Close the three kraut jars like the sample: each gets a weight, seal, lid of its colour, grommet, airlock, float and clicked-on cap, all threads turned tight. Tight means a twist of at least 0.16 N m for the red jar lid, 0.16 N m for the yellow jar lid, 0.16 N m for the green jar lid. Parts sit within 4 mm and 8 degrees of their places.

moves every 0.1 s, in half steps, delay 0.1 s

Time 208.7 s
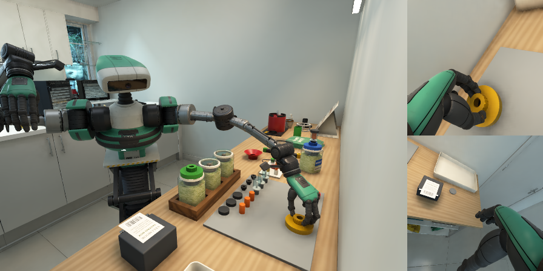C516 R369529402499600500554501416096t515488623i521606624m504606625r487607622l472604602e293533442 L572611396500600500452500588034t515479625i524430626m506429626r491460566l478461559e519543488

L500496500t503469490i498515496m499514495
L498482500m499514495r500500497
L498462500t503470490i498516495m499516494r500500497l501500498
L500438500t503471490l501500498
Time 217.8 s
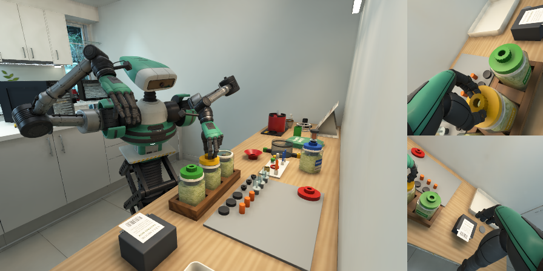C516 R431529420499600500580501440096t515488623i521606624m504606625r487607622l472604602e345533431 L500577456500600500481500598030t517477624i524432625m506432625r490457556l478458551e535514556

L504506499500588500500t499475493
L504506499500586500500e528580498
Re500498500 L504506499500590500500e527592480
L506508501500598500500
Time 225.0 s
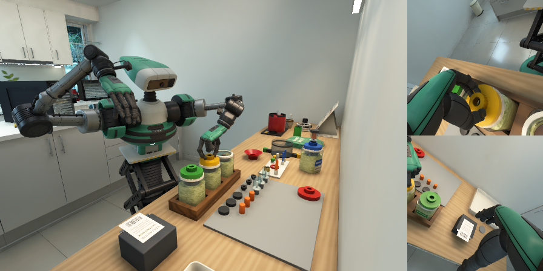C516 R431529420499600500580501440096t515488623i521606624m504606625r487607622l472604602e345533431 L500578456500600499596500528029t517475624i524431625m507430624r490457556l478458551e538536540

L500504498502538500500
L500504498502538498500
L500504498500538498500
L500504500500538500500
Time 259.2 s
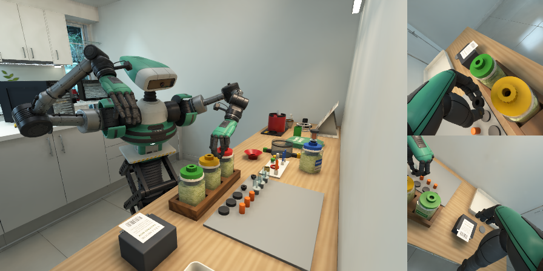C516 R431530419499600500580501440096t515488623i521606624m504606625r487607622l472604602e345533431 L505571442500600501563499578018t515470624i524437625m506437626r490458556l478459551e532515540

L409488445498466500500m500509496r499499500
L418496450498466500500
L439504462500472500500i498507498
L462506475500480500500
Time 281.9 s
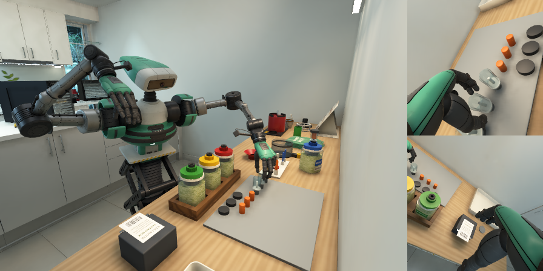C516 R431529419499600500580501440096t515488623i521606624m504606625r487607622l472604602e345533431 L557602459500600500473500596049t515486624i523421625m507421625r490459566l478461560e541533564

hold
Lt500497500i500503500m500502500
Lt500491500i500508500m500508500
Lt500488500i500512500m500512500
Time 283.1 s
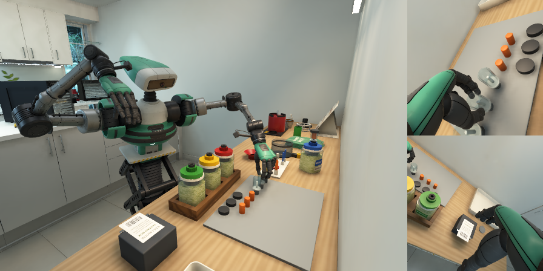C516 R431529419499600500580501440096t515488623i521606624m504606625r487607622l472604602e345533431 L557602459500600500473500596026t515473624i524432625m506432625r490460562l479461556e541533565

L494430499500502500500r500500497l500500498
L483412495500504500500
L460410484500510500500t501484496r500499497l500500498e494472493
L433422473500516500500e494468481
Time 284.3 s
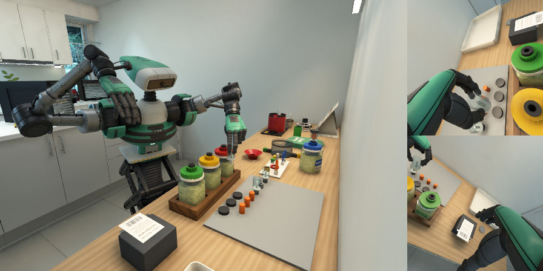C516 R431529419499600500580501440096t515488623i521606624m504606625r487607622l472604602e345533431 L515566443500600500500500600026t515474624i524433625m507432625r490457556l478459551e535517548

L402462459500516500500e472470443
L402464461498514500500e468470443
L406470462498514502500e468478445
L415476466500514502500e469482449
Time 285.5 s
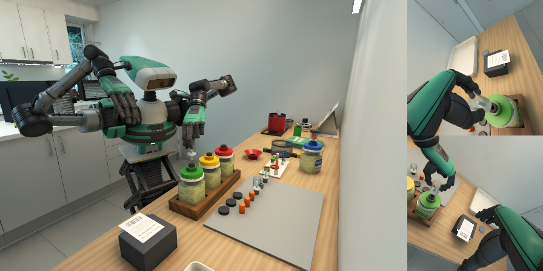C516 R431529419499600500580501440096t515488623i521606624m504606625r487607622l472604602e344533431 L482557429500600500519500598026t515474624i524433625m507432625r490457556l478459551e525510530

L500526498
L500524500
L500522502
L500522502
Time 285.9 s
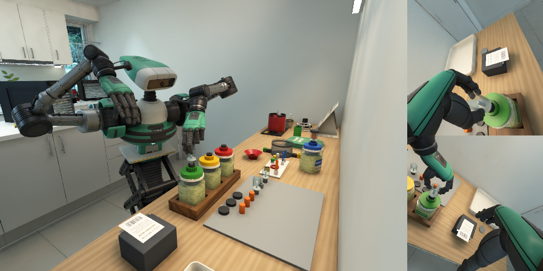C516 R431529419499600500580501440096t515488623i521606624m504606625r487607622l472604602e344533431 L482563429500600500519500598026t515474624i524433625m507432625r490457556l478459551e526512529

L500522500
L500518500
L500510500
hold
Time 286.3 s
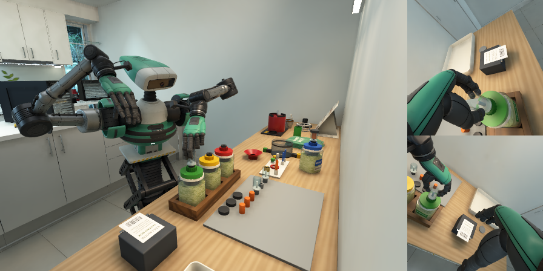C516 R431529419499600500580501440096t515488623i521606624m504606625r487607622l472604602e344533431 L482566429500600500519500598026t515474624i524433625m507432625r490457556l478459551e526513529

hold
Lt501492499i499504499m500504499
Lt501500500i500501500m500501500
Lt500501500i500499500m500499500
Lt500501500i500498500m500498500
Lt500501500i500497500m500497500
Lt500502500i500497500m500497500
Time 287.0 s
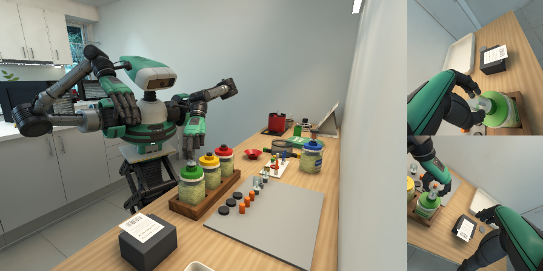C516 R431530419499600500580501440096t515488623i521606624m504606625r487607622l472604602e344533431 L482567429500600500519500598031t515476624i524430625m507430625r490457556l478459551e526513529

Lt500507500i500493500m500493500r500502504l501502502
Lm500495500l501502505
Lr500502507l500501504
Lr500500504l500500506
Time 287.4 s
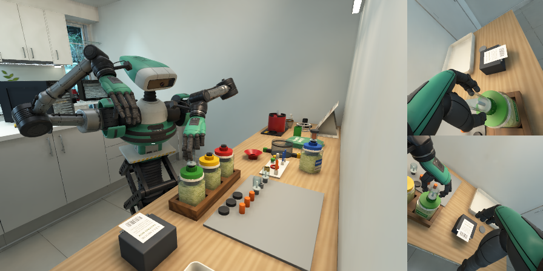C516 R431529419499600500580501440096t515488623i521606624m504606625r487607622l472604602e344533431 L482567429500600500519500598044t515482624i524424626m507424625r490459560l478461554e526513529

Lr500500504
Li499500500l501500504
L500490500r500500502
L498476500r500500502e495488503
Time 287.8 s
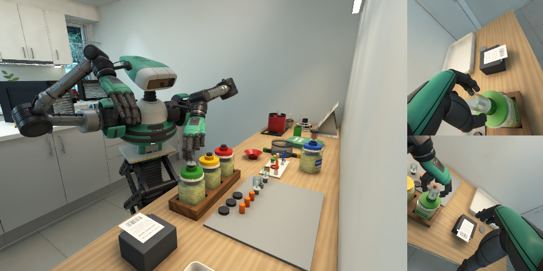C516 R431529419499600500580501440096t515488623i521606624m504606625r487607622l472604602e344533431 L482566429500600500519500598044t515483624i524423626m507424625r490459564l479461559e526513529

L502454502t500502500i500498500m499497500r500501501e493482507
L509432504r500501501e493482507
L533440510500494500500t500502500e502486520
L565480519500484500500e516496536
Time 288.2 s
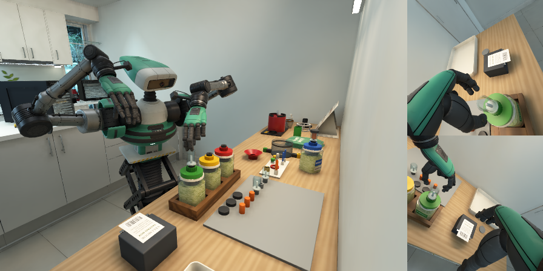C516 R431529419499600500580501440096t515488623i521606624m504606625r487607622l472604602e345533431 L485555430500600500518500598048t515485624i524422625m506421625r490460566l479461560e526509531

L589518525500478500500e525510544
L591540526500478500500e527518543
L588550523502480500500e527524539
L584554521502480500500e524524536
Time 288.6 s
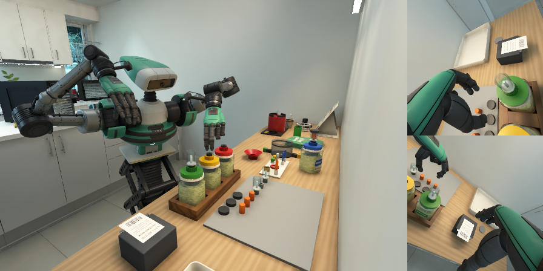C516 R431529419499600500580501440096t515488623i521606624m504606625r487607622l472604602e345533431 L504561435500600500502500600049t515485624i524422625m506421625r490460566l479461560e531513540

L582556522500480500500e521524534
L583556524500480500500e519524533
L583556524500480500500e516524529
L584556521500480500500e515526523
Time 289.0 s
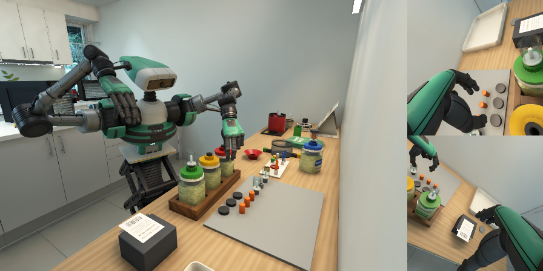C516 R431530419499600500580501440096t515488623i521606624m504606625r487607622l472604602e345533431 L522574440500600500487500599049t515485624i524422625m506421625r490460566l479460560e535518547

L584556521500480500500e514524526
L583556524500478498500
L578554523500480498500
L573548520500482500500
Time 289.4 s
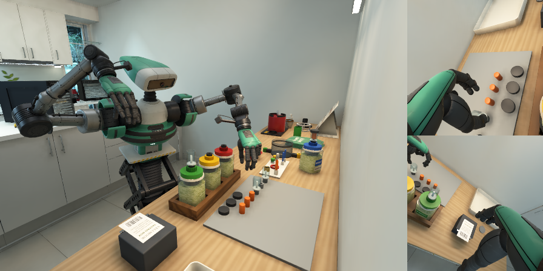C516 R431529419499600500580501440096t515488623i521606624m504606625r487607622l472604602e345533431 L539586444500600500472500596049t515485624i524422625m506421625r490460566l479460560e538524552

L559540516500484500500
L539526510500490498500
L522514506500494498500
L509504502
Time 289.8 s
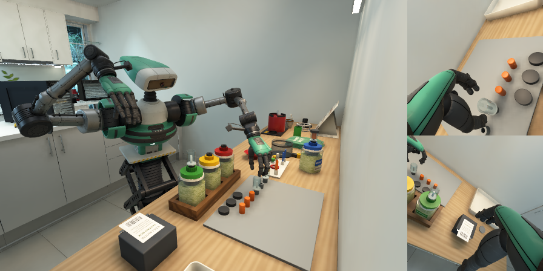C516 R431529419499600500580501440096t515488623i521606624m504606625r487607622l472604602e345533431 L549592446500600500464500593049t515485624i524422625m506421625r490460566l479460560e539527553

hold
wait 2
L498514500
L496528501e499500494
L496536501
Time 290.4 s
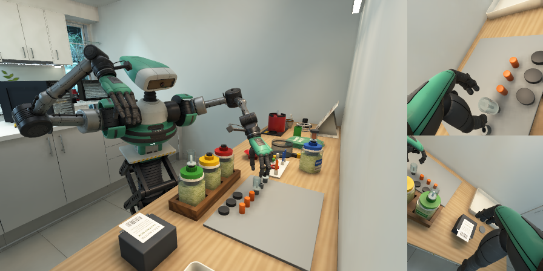C516 R431529419499600500580501440096t515488623i521606624m504606625r487607622l472604602e345533431 L549594447500600500464500593049t515485624i524422625m506421625r490460566l479460560e539527553

L498534498
L500534500
L500526500
L500516500
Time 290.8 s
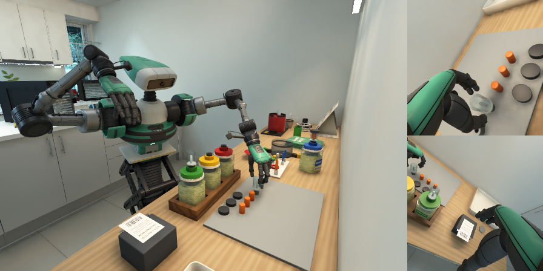C516 R431530419499600500580501440096t515488623i521606624m504606625r487607622l472604602e345533431 L548602446500600500464500593049t515485624i524422625m506421625r490460566l479460560e540529552

L500504500
hold
Lt500497500i500503500m500503500
Lt500491500i500509500m500508500
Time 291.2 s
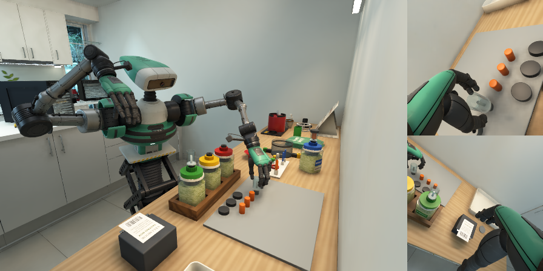C516 R431529419499600500580501440096t515488623i521606624m504606625r487607622l472604602e345533431 L549603446500600500464500593049t515485624i524422625m506421625r490460566l479460560e540530551

Lt500488500i500512500m500512500
Lt500489500i500511500m500512500
Lt501496499i500502499m500502499
Lt501491497i499504498m500502498r500500498l500500498
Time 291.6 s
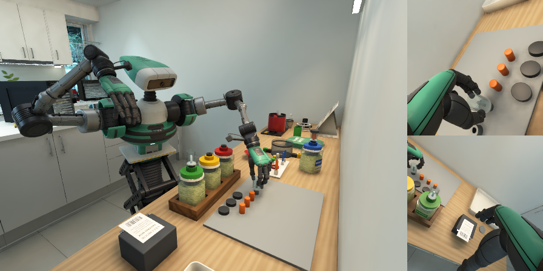C516 R431529419499600500580501440096t515488623i521606624m504606625r487607622l472604602e345533431 L549603446500600500464500593029t515476625i524432626m506432626r490460566l479460560e540529551

Lt502484495i499506497m500504497r500500497
Li499508498m500506498l501500497
L500496500i499509498m500507498r500500497
L500480500t500487497r500500497l501500498
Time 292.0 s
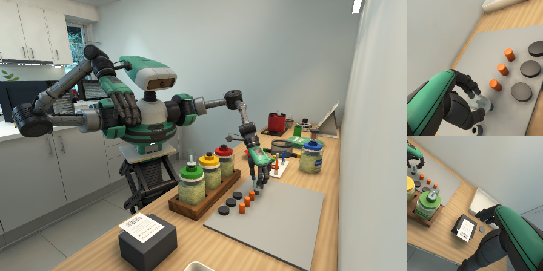C516 R431529419499600500580501440096t515488623i521606624m504606625r487607622l472604602e345533431 L549603446500600500464500593027t516473623i524431625m506431624r491460563l479460557e540529551

L498460500l500500498
L491434504500502500500r499500497l500500498
L479416506500506500500e493468518
L453412510500516500500t501485496r500499497l500500498
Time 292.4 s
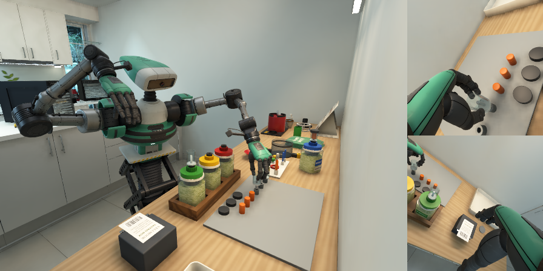C516 R431530419499600500580501440096t515488623i521606624m504606625r487607622l472604602e345533431 L547592447500600499465501594027t515474624i524432625m506432624r490460560l479460555e539525554

L429422515502524500500
L418430517502528502500r500499498l500499498
L415432515500528502500
L413432516500528500500
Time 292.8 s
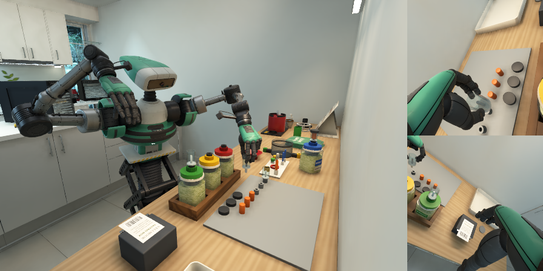C516 R431529419499600500580501440096t515488623i521606624m504606625r487607622l472604602e345533431 L533576450500600500481500598027t515474624i524432625m506432624r490459557l479460552e538521559

L412430518500528500500r500499499l500499499e489472508
L412430518502526502500
L414434518502522502500
L421448514500524502500r499498499
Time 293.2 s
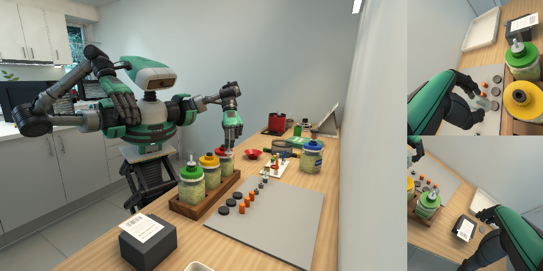C516 R431529419499600500580501440096t515488623i521606624m504606625r487607622l472604602e345533431 L514561454500600500501500600027t515474624i524432625m506432624r490458556l478459551e536516560

L431464512500526500500
L447486511500520500500
L465504507500512502500
L482510504
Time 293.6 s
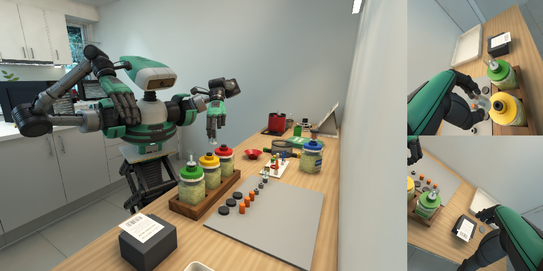C516 R431529419499600500580501440096t515488623i521606624m504606625r487607622l472604602e345533431 L501555456501600500516500599027t515474624i524432625m506432624r490457555l478458551e535514559

hold
L500500500
hold
L500500500
L500510500
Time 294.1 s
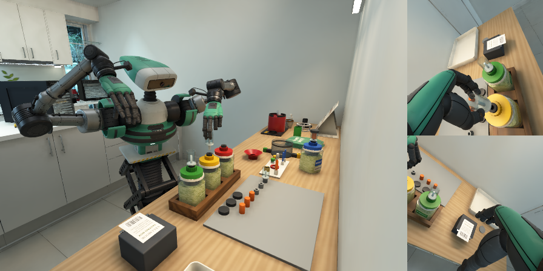C516 R431529419499600500580501440096t515488623i521606624m504606625r487607622l472604602e345533431 L500556456500600500517500598027t515474624i524432625m506432624r490457555l478458551e535515559

L500522498
L500526498
L500524500e500502498
L498524502e500502502
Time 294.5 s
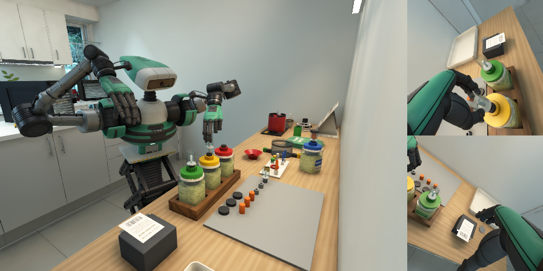C516 R431529419499600500580501440096t515488623i521606624m504606625r487607622l472604602e345533431 L499561456500600500517500598027t515474624i524432625m506432624r490457555l478458551e536516559

L498522502e502506500
L500520500e502504500
L500520500
L500512500
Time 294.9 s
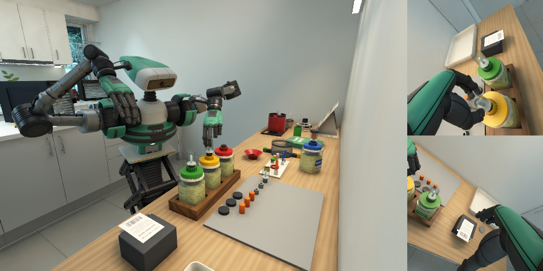C516 R431529419499600500580501440096t515488623i521606624m504606625r487607622l472604602e345533431 L499565456500600500517500598027t515474624i524432625m506432624r490457555l478458551e536517559

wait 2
Lt501489498i499506499m500504499
Lt500496500i500502500m500501500
Lt500501500i500499500m500499500
Lt500501500i500499500m500499500
Lt500502500i500498500m500498500
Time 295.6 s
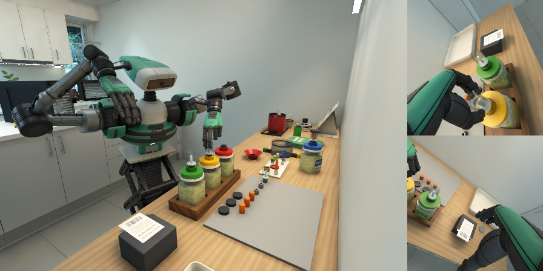C516 R431529419499600500580501440096t515488623i521606624m504606625r487607622l472604602e345533431 L499566456500600500517500599030t515476624i524431625m506431625r490457555l478458551e536517559

Lt500502500i500498500m500497500
Lt500506500i500494500m500494500r500501501l500501501
Lr500501502l500501504
Lt500505500i500496500r500502506l500501503
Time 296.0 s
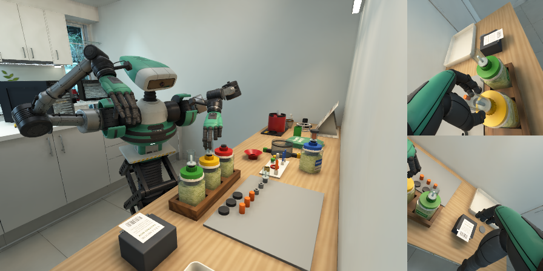C516 R431529419499600500580501440096t515488623i521606624m504606625r487607622l472604602e345533431 L499567456500600500517500598040t515480624i524426625m506425625r490458557l478459552e536517559

Li500498500m500498500r500501504l501501505
L500496500r500501506l501501504
L500480500r500501505l501501504
L502460502t500503500i500497500m500498500r500501504
